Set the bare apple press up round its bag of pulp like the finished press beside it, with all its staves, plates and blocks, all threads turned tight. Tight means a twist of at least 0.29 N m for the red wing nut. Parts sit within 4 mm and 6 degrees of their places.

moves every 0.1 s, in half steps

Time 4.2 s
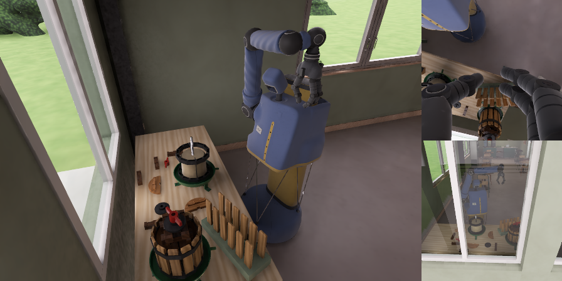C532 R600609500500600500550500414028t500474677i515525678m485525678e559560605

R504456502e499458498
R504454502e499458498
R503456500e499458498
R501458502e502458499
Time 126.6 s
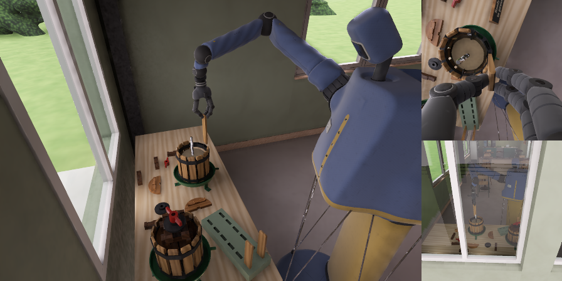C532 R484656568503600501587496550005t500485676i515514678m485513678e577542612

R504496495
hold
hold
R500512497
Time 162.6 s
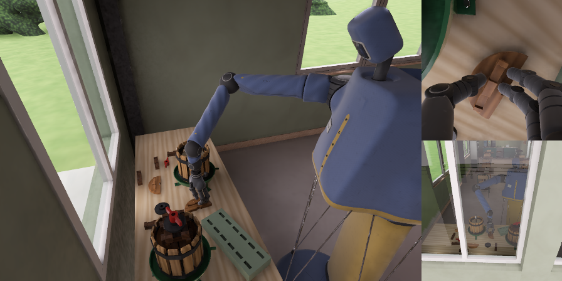C532 R472763504502600499569498428023t500481677i515533678m485520678e524611574

Rm500490500
Rm500493499
Rt500503500m500490498
Rt500505499m500488497
Rt500507498m500485496
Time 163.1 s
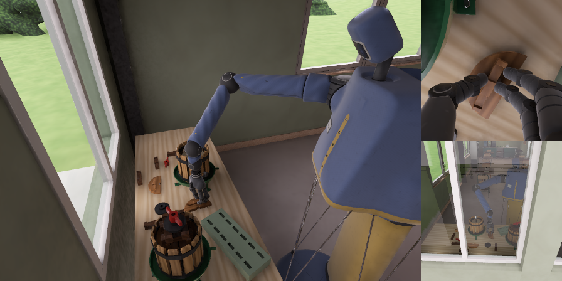C532 R472763504502600499569498428017t500482677i515529678m485514679e524611574

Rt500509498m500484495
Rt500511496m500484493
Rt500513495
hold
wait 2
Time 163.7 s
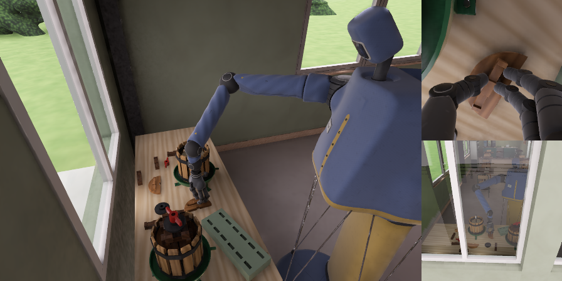C532 R472763504502600499569498428016t500483677i515529678m485514679e524611574

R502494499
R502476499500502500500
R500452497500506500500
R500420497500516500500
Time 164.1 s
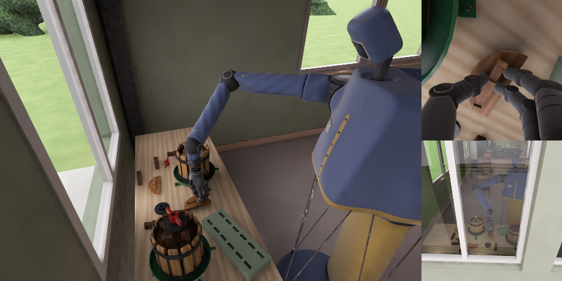C532 R472757504502600498567498426016t500483677i515529678m485514679e524609575

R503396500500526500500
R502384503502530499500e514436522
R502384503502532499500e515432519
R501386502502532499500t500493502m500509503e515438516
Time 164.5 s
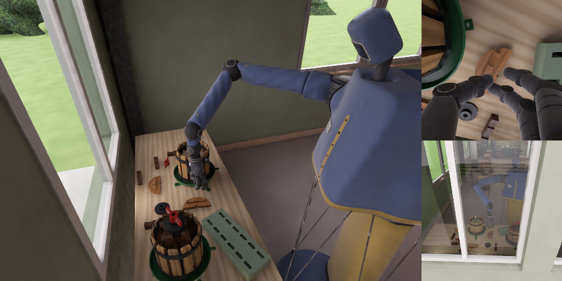C532 R472734505501600498549498413002t500491674i515529678m485503675e528596581

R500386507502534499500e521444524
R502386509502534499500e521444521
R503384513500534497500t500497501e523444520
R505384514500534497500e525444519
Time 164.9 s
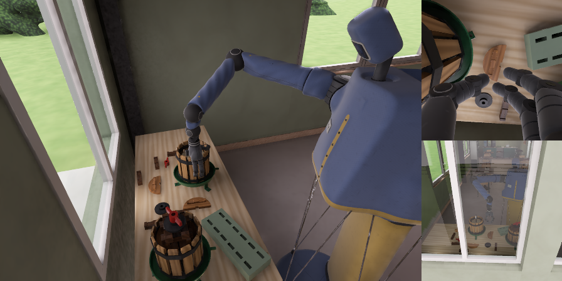C532 R472711508501600498527498404014t500484676i515529678m485512678e533583586

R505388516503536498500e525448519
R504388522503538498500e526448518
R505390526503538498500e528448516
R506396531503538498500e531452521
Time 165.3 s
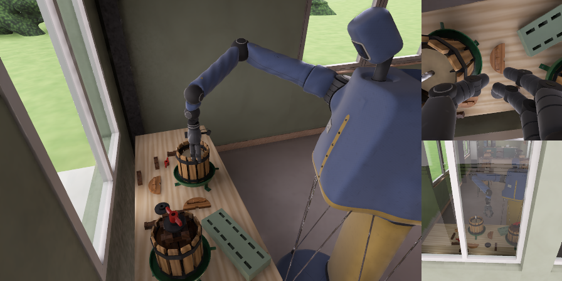C532 R473688513501600499500499400014t500484676i515529678m485512678e539571591

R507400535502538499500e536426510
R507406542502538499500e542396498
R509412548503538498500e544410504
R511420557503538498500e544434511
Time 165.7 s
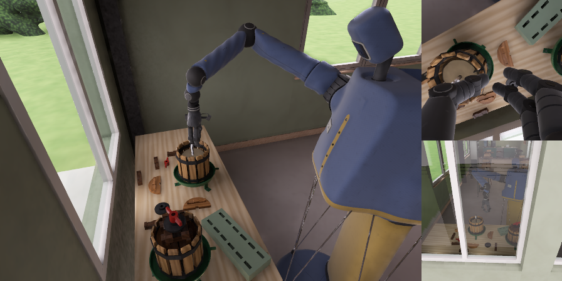C532 R475669523502600500472501404014t500484676i515529678m485512678e548553593

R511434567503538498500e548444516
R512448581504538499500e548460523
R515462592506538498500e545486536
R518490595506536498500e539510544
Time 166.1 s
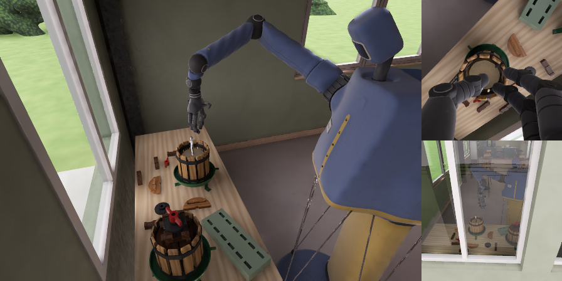C532 R477660541503600502447503415014t500484676i515529678m485512678e559545599

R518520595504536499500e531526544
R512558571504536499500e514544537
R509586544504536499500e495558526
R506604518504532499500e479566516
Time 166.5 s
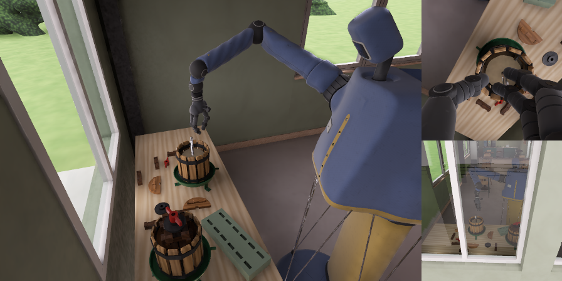C532 R479674555505600503427505432014t500484676i515529678m485512678e563552607

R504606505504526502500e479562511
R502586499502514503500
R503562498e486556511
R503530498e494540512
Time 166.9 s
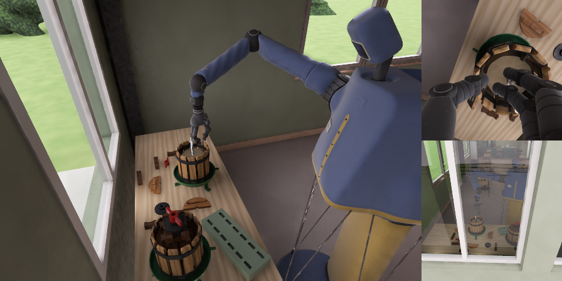C532 R479691555504600504421506438014t500484676i515529678m485512678e559563609

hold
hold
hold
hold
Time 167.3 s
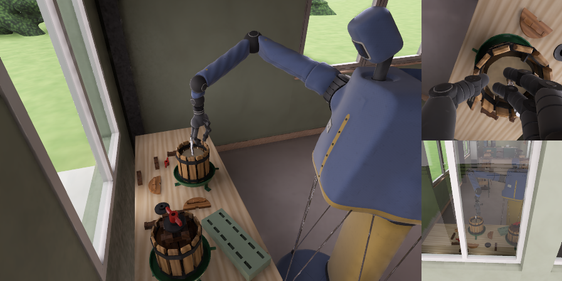C532 R479691555504600504421505438014t500484676i515529678m485512678e559565609

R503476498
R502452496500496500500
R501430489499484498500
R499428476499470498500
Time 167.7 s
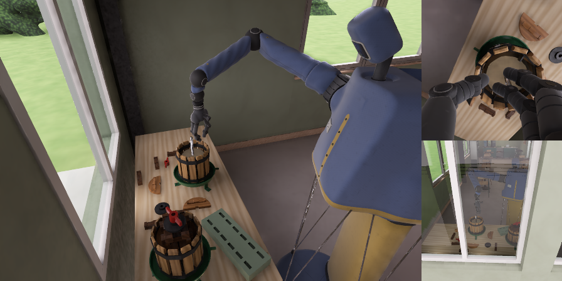C532 R479681554504600504426505433014t500484676i515529678m485512678e561561609

R497450457497462500500e490468477
R497484437497462500500
R493520419497462500500
R493546409497462500500
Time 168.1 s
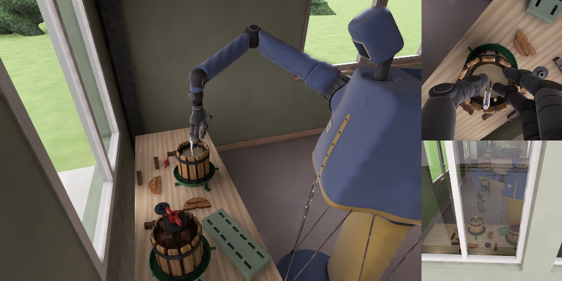C532 R478681541503600503448504415014t500484676i515529678m485512678e557557603

R495562408496462501500e446528459
R496568410496460501500
R495570415496460501500
R496574422496462501500
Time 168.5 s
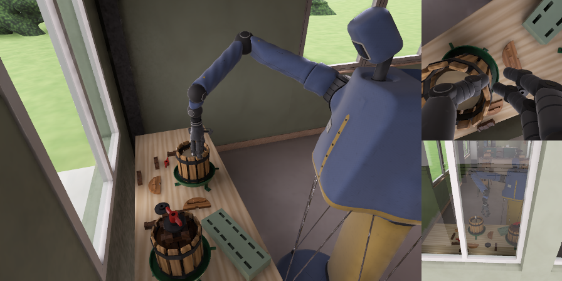C532 R477695523503600501474502404014t500484676i515529678m485512678e545563594

R496578430496462501500e451542459
R497584434497460502500
R498588441497460502500
R498590448495462504500
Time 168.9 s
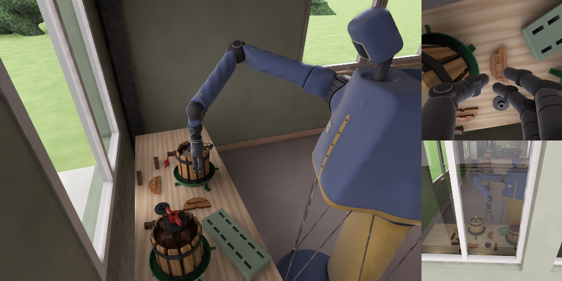C532 R476714510502600500502500400014t500484676i515529678m485512678e534572584

R497594457497462502500e462554464
R499596463497462502500
R499602466497460502500
R500604474497460502500e475588481
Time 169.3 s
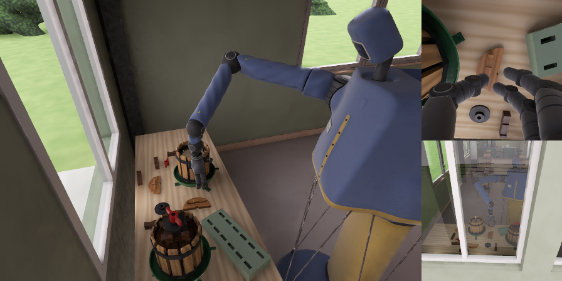C532 R475735503502600499530498405014t500484676i515529678m485512678e527584576

R501606482498462504500e481598485
R501604489500464503500
R502586493500474503500
R502560496500484503500e495558496
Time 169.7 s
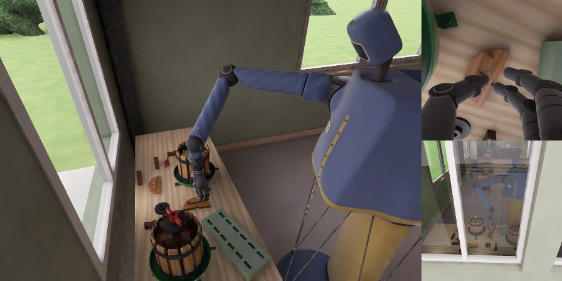C532 R475755500502600498550498414014t500484676i515529678m485512678e523600572

R503530500e500542507
R503510500
hold
hold
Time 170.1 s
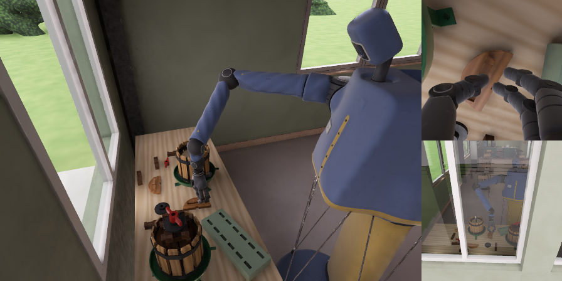C532 R475758501501600498552498414014t500484676i515529678m485512678e523605573

Rt500488500i500508500m500511500
Rt500484500
Rt500483500i500506500m500510500
Rt500481500
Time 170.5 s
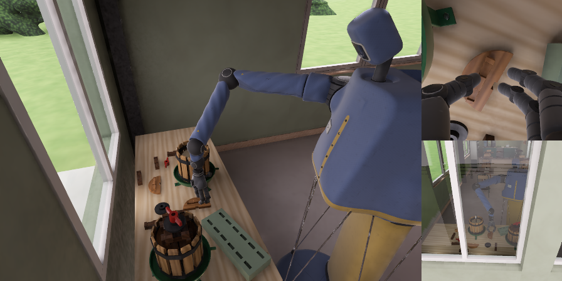C532 R475758501501600498552498414040t500467677i515536678m485523678e523605573

hold
hold
hold
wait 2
R502508499
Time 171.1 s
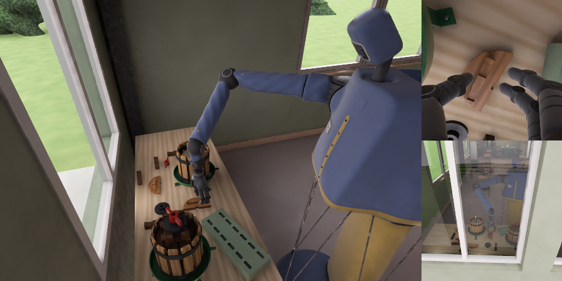C532 R475758501501600498552498414052t500456676i515536678m485524678e523605573

R500518497
R500524497e500532497
R500522497500498500500e502536503
R502514499
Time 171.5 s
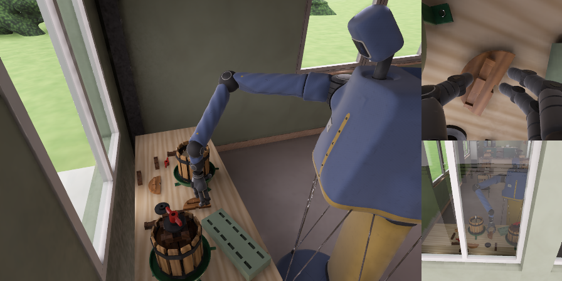C532 R474762501501600498552498415052t500456676i515536678m485524678e523609573

hold
hold
hold
Rt500512500
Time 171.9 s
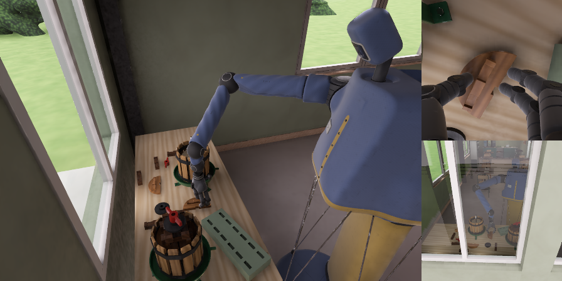C532 R475763501501600498552498415052t500456676i515536678m485524678e523611573

Rt500517501
Rt500517501
Rt500516500
Rt500517499
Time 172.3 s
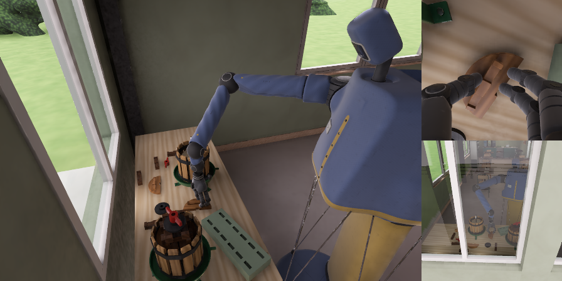C532 R475763501501600498552498415034t500474678i515536678m485524678e523611573

Rt500518497
Rt500518496
Rt500510496
Rt500499498i500498500
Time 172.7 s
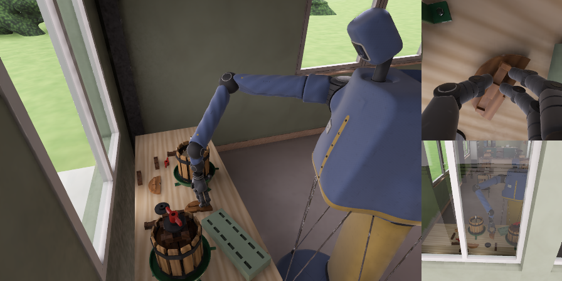C532 R475763501501600498552498415018t500491675i515538678m485525678e523611573

Rt500487499i500496499m500499500
Rt500486500i500495499m500498500
Rt500486502i500498500
Rt500496502i500501500
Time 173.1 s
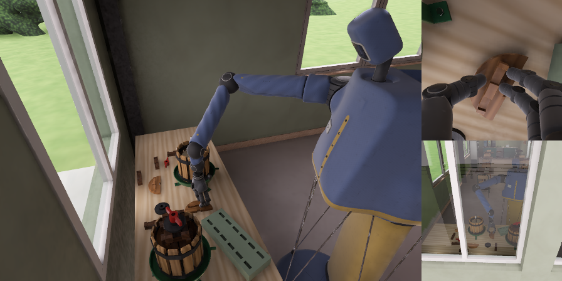C532 R475763501501600498552498415029t500478675i515535678m485524678e523611573

Rt500502502m500501500
Rm500501500
R500496497500498500500e501512502
R498496494500494500500e502520503
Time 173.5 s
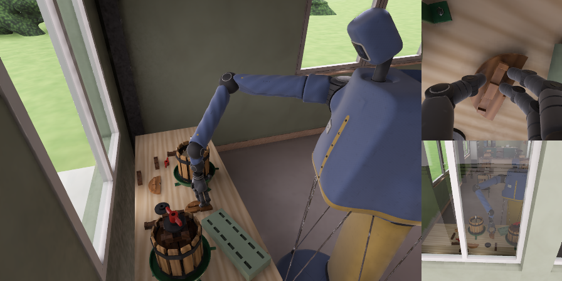C532 R475763500501600498553498415029t500479677i515536678m485525678e523611573

R497498492500492500500e504522502
R498498494500492500500e501520502
R498496494500494500500e503514500
hold
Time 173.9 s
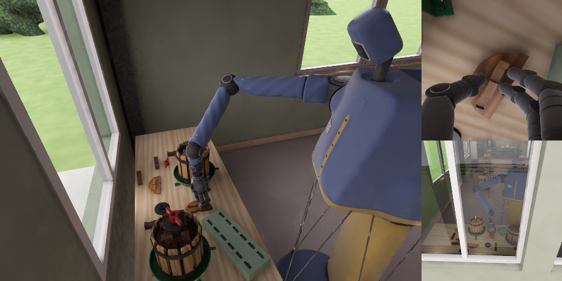C532 R474764500502600498557498418028t500480677i515536678m485525678e524615574

hold
hold
R503498498
R503498498
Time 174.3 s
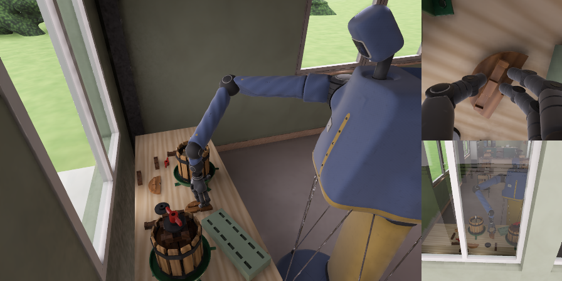C532 R474763499501600498557498418028t500480677i515536678m485525678e524614574

hold
hold
Rt500504500i500492500m500490500
Rm500489500
Rm500489500
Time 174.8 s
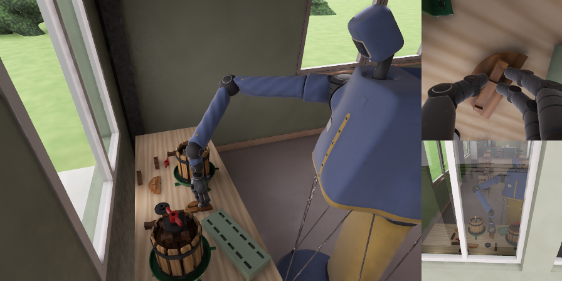C532 R474763499502600498557498418019t500482677i515530678m485517679e524615574

Rt500502500m500493500
Rt500503499m500490498
Rt500505498m500488497
Rt500507498m500486496
Rt500509497m500485494
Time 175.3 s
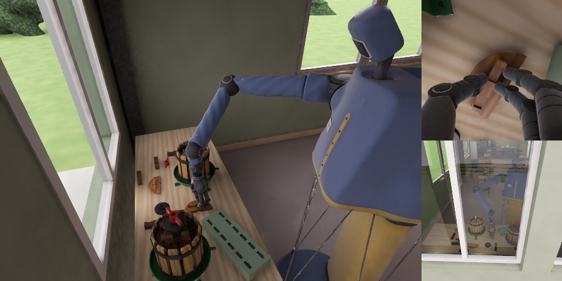C532 R474763499501600498557498418017t500482677i515529678m485514679e524615574

Rt500511496m500484492
Rt500513495m500485493
hold
hold
R502492499
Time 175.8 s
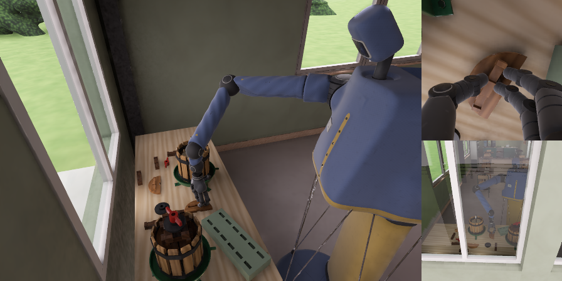C532 R474763499502600498557498418016t500483677i515529678m485514679e524615574

R502486499
R500482497
R502482496
R502486496
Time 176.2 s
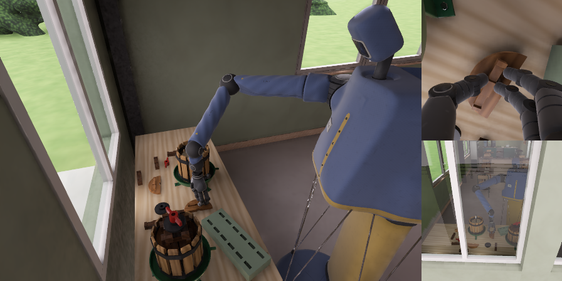C532 R474761499502600498557498418016t500483677i515529678m485514679e524613574

R502492499
hold
hold
R500476497500504500500
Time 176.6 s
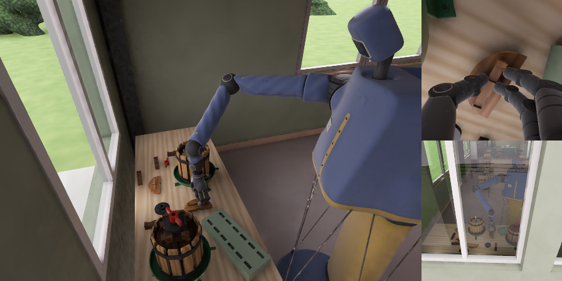C532 R474760499502600498557498418016t500483677i515529678m485514679e524613574

R500450497501510502500
R502418499501518502500
R504402502502522499500e510448520
R501388502500526500500
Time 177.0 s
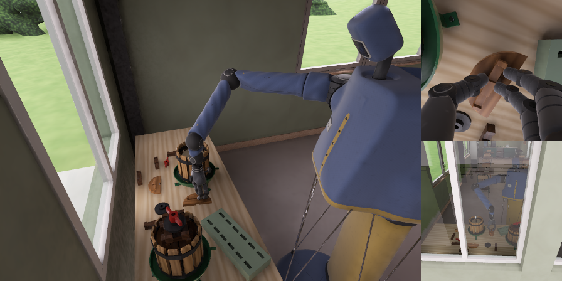C532 R474746500501600498548498412016t500483677i515529678m485514679e526605578

R501386502502528499500e513442520
R500388507500530497500e515440519
R500388507500528497500
R500384510502528499500
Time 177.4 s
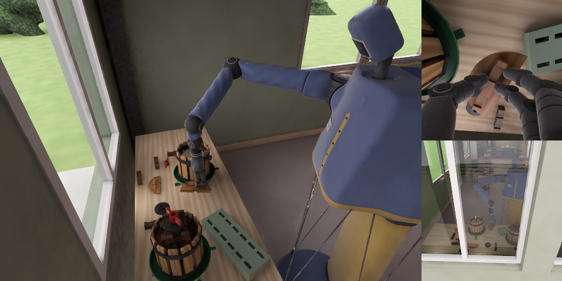C532 R474723501501600498529498404016t500483677i515529678m485514679e530592583

R503386513502530499500
R503386518502532499500e523444520
R503390520502532499500e525444519
R504390525503532498500e526448520
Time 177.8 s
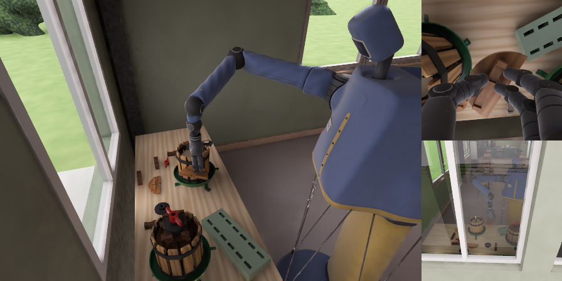C532 R475701505500600499507499400016t500483677i515529678m485514679e535580588

R505390529502534496500e529448521
R505392536503536498500e532450526
R506396544503536498500e535446523
R505402552503536498500e541422517
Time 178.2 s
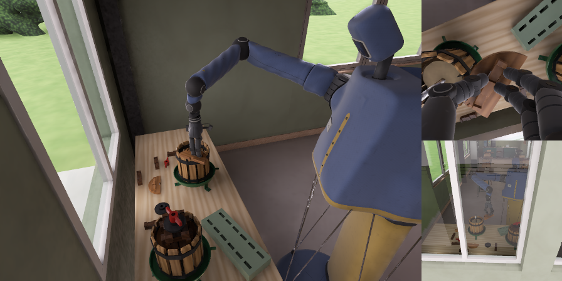C532 R475679513501600500482500402016t500483677i515529678m485514679e542568594

R506412561503538498500e550392507
R508420572504538499500e558380503
R511434583504538499500e561396504
R512452594504536499500e556440520
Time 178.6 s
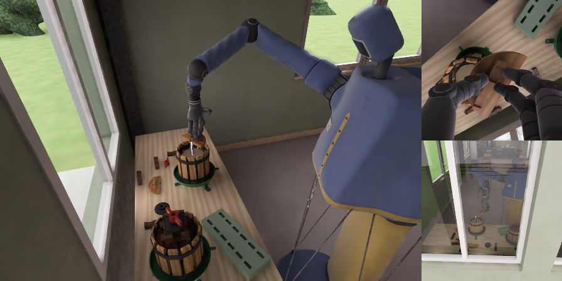C532 R477663528502600501456502410016t500483677i515529678m485514679e554545595

R512472601504534499500e550482535
R510502601504532499500e537512542
R511530593504530499500e526530540
R510562568504530499500e507546532
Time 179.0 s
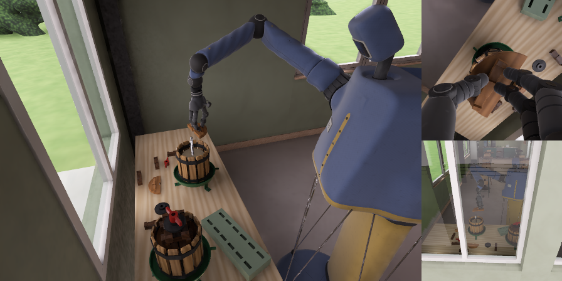C532 R479663549504600502436504423016t500483677i515529678m485514679e563545604

R505586539506530501500e490556523
R505602516504528502500e478564514
R504602505503522500500
R504582499501512502500e480568513
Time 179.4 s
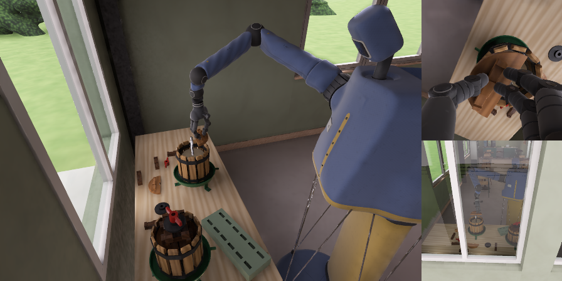C532 R479683555505600504422506437016t500483677i515529678m485514679e560557607

R503558498
R503528498
hold
R501494494
